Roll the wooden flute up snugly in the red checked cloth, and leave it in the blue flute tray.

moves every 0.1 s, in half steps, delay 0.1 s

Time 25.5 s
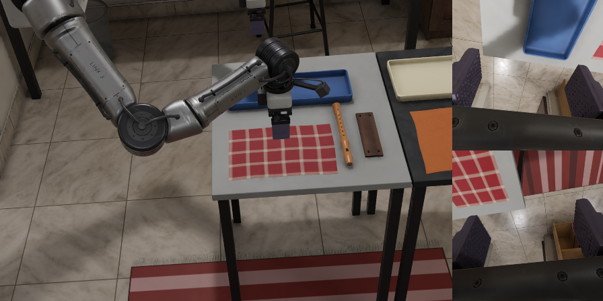C545 R516770539500600500502500400094e444737503 L506787667500600500502500400094e444746720

hold
B500499495
B500498483
B500496467
B500493451
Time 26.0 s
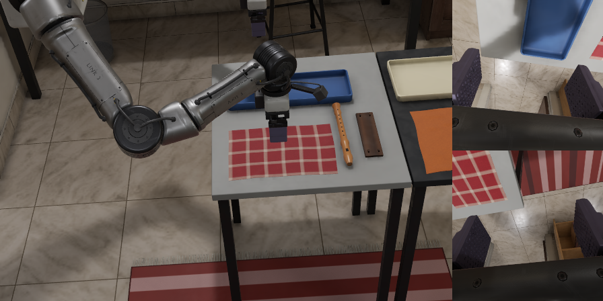C545 R514770535500600500499500400094e442737501 L507787663500600500499500400094e446746718

B500491439
B501490431
B502490428
B502490430
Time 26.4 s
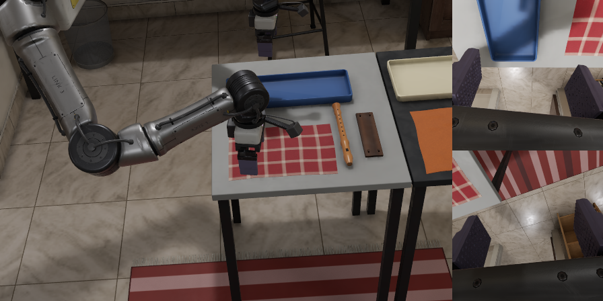C545 R497770509500600500481500402094e422737490 L513787636500600500481500402094e461746703

B502491436
B502493446
B502495459
B501497476
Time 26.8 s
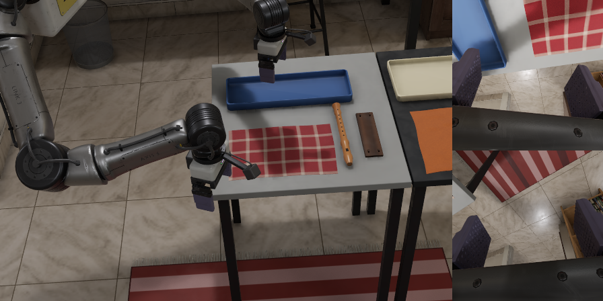C545 R477770486500600500464500407094e398737481 L515787609500600500464500407094e477746683

hold
hold
hold
hold
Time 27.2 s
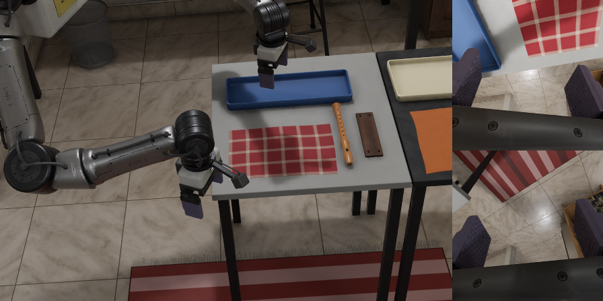C545 R473770484500600500461500408094e393737479 L515787605500600500461500408094e480746678

hold
hold
hold
R499494517500498500460 L508496499500506500461
R500486538500494500460 L518490496500512500500
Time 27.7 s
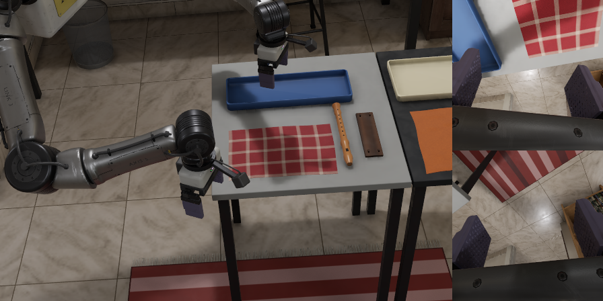C545 R473770484500600500461500408094e393737479 L515787605500600500461500408094e480746678

R501476569500490500460e511488494 L534480495500522500500
R501468594500486500500e520468483 L548472493500532500500
R499462608500484500460e530458482 L564464490500544500500
R500460616502484499460e543460490 L572458489500550500500
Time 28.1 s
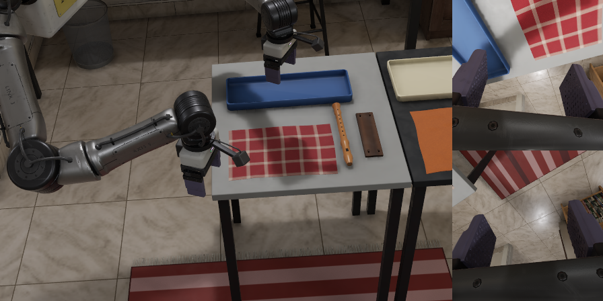C545 R473767494500600500466500406081e395734478 L520784604500600500451500413082e484743676

R501460620503484501460e556458497 L577456490500552500500
R500460622503482501466e566454502 L577456490500552500500
R500458622502482499500e572450508 L578456487500554500500
R499458620502482499500e580450518 L578456487499554498500
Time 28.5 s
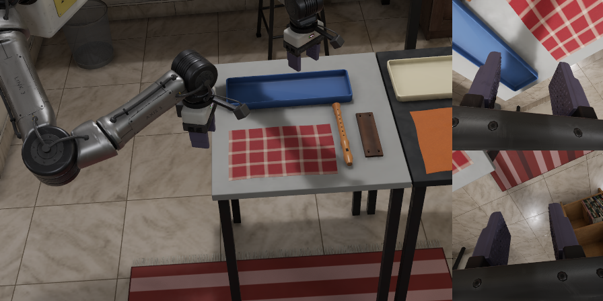C545 R473758521500600500479500402040e406725477 L537775602499600500421500439055e492733670

R498458618501484502500e583456530 L576456488499552498500
R499460620501484502500e588454539 L574456489500552500500
R500460616502484499500e586448544 L566462491500548500500
R499462606502484499500e579452548 L556468490500540500500
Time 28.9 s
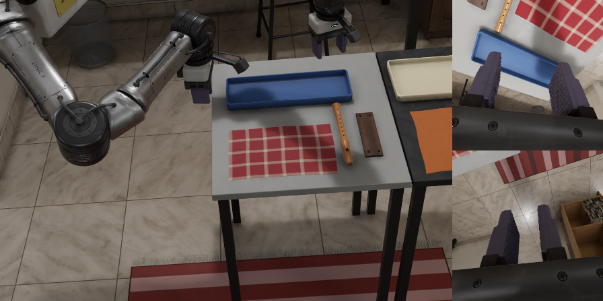C545 R473749545500600500491500400024e422716482 L553766599500600500404500473055e499722660

R499472580500488500500e560468544 L538478494499528498500
R499482555501492502500 L526486496499518498500
R500492527 L512494498
hold
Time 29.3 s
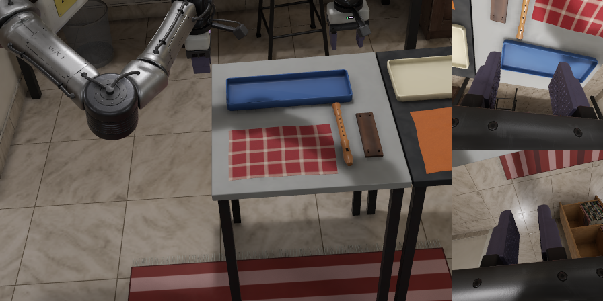C545 R473743563500600500500500400024e435709491 L562761598500600500400500495055e502715653

hold
hold
hold
hold
R500502500 L500502500
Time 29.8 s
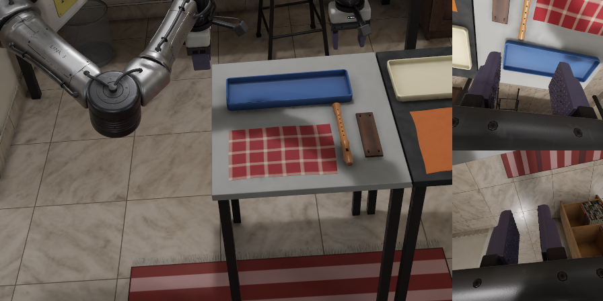C545 R473743564500600500500500400024e436709492 L563760598500600500400500496055e502714653

R498508501e500508500 L500508500500502500500e500508500
R498516501e500518500 L500518500e500518500
R500526500e500528500 L498526501e500528500
R500534500e500534500 L498534501e500534500
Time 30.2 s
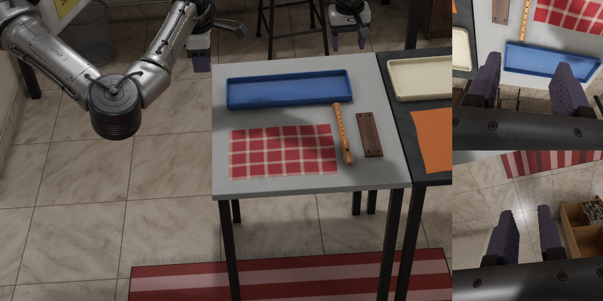C545 R473745564500600500500500400024e436711492 L563763598500600500400500496055e502716653

R500542500e497540499 L500542500e500540500
R500550500e497546499 L500552500e499544498
R500552500e497548499 L500552500e499544498
R500546500e498544501 L500546500e500544500
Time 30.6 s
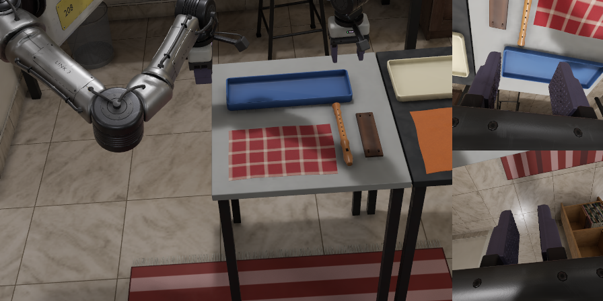C545 R473755564500600500500500400024e436719492 L562772598500600500400500496055e502724652

R500542500e500542500 L500540500e500542500
R500540500e500540500 L500540500e500542500
R500540500e500540500 L500540500e500540500
R500538500e500540500 L500538500e500540500
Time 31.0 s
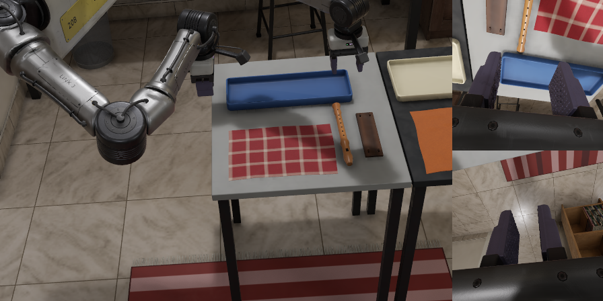C545 R473764564500600500500500400024e436728492 L563781598500600500400500496055e502733652

R500540500e500540500 L500540500e500540500
R500542500e500540500 L500542500e500540500
R500540500e500540500 L500542500e500540500
R500538500e500540500 L500538500e500540500
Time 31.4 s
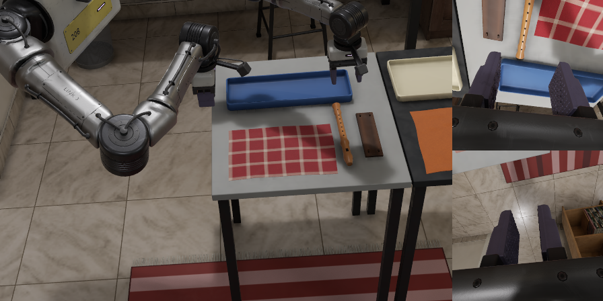C545 R473772564500600500500500400024e435736492 L562790598500600500400500496055e502741652

R500538500e500540500 L500538500e500540500
R500540500e500540500 L500540500e500540500
R500540500e500540500 L501540502e500540500
R500536500e500538500 L500536500e502538499
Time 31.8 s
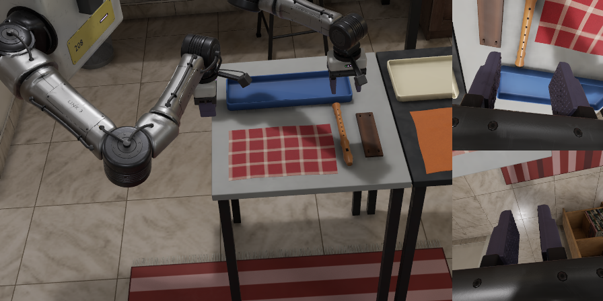C545 R473780564500600500500500400024e435745492 L562798598500600500400500496055e501750652

R500538500e500538500 L500538500e500538500
R500538500e500538500 L500538500e500538500
R500538500e500536500 L500536500e500538500
R500538500e500538500 L500538500e500538500
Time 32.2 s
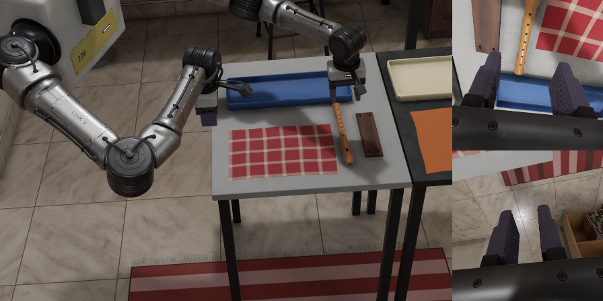C545 R473788564500600500500500400024e435753492 L562806598500600500400500496055e501758652

R500538500e500538500 L500538500e500538500
R500536500e500538500 L500538500e500538500
R500538500e500538500 L500538500e500538500
R500538500e500538500 L500538500e500538500
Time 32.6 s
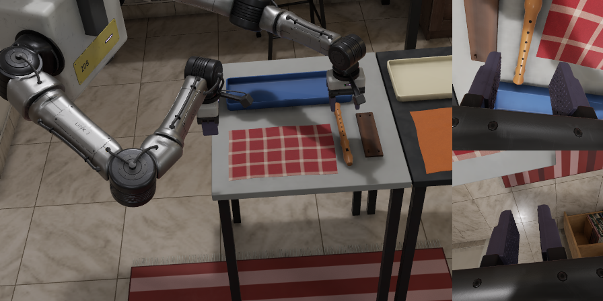C545 R473796564500600500500500400024e435761492 L562814598500600500400500496055e501766652

R500538500e500538500 L500538500e500536500
R500534500e500536500 L500536500e500536500
R500534500e500536500 L500534500e500536500
R500536500e502536499 L500534500e500536500
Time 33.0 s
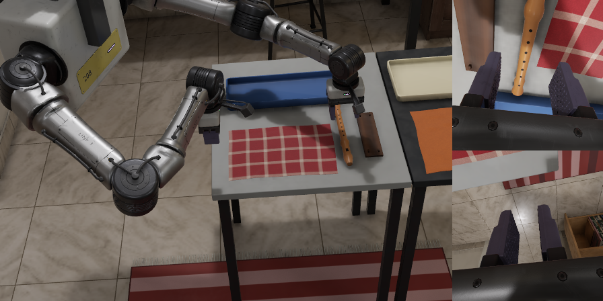C545 R473804564500600500500500400024e435768492 L563821598500600500400500496055e502773652

R500538500e500536500 L500536500e500538500
R500534500e502534499 L500534500e503536501
R500526500e502532499 L500528500e503534503
R500516500e502522499 L500516500e503524501
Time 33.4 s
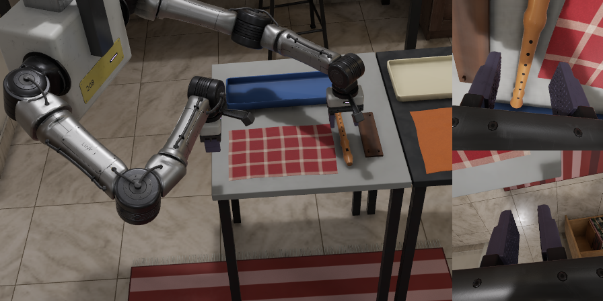C545 R473810564500600500500500400024e436776492 L562828598500600500400500496055e502781652

L500506500
hold
L502502499
hold
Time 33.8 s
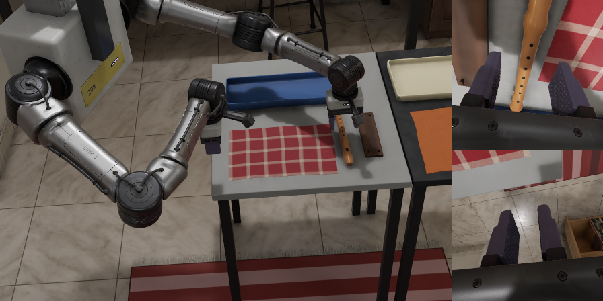C545 R473812564500600500500500400024e436778492 L563830598500600500400500496055e502784653

R500502500
L500502500
L498512501
L499524503
L497538503
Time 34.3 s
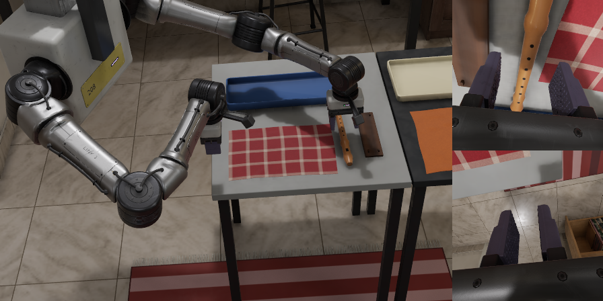C545 R473812564500600500500500400024e436778492 L563831598500600500400500496055e502784652

L498544501500498500500
L498536501
L500524500
hold
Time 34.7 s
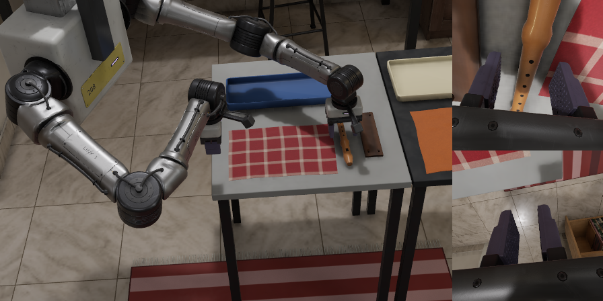C545 R473812564500600500500500400024e436778492 L562838598500600500400500496055e500787651

hold
L499500498
hold
L500500500500500500460
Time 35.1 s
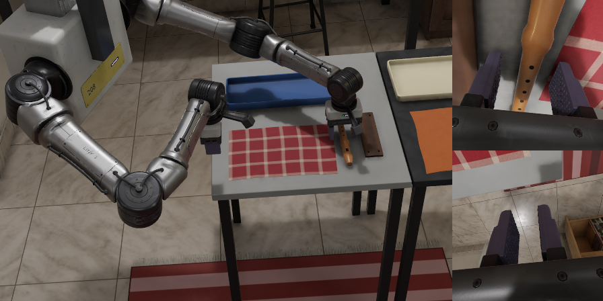C545 R473812564500600500500500400024e436778492 L562840598500600500400500496055e500788651

L500500500500500500460
L500500500500500500460
hold
L500502500500500500460
L500502500500500500460
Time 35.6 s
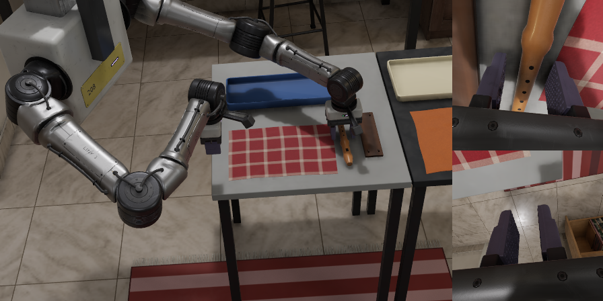C545 R473812564500600500500500400024e436778492 L562840598500600500400500496041e500788651

hold
L500500500
hold
hold
R500502500 L500490500
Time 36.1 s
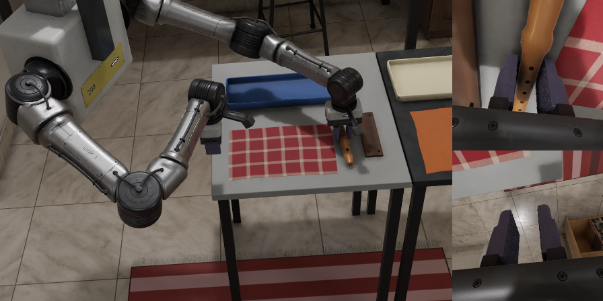C545 R473812564500600500500500400024e436778492 L562840598500600500400500496024e500788651

R500504500 L500478500
R500508500 L496464499500496500500
R500510500 L488456495500488500500
R500512500 L471464488500470500500
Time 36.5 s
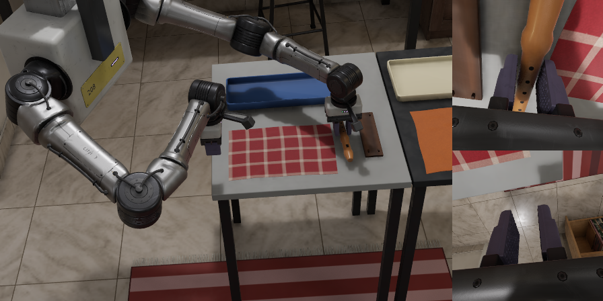C545 R473813564500600500500500400024e436779492 L561835598500600500400500494024e501787652

R500512500 L454478481500450500500
R498514501 L439492474501436502500
R498516501 L432498472501428502500e487530513
R500516500499498498500 L428502471500424500500
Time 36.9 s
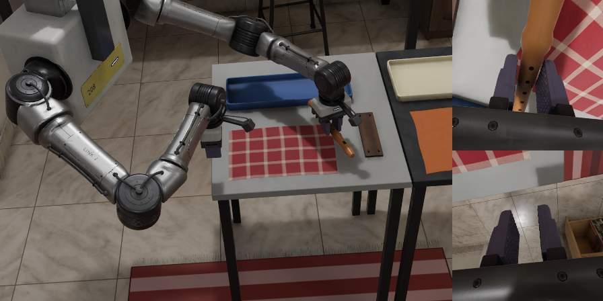C545 R473816564500600500500500400024e435780492 L551830594500600500409500458024e499790656

R501516502 L428502471500424500500
R501516502 L428502471501424502500
R500516500 L427502469501424502500
R499514498 L429502468500424500500e487522498
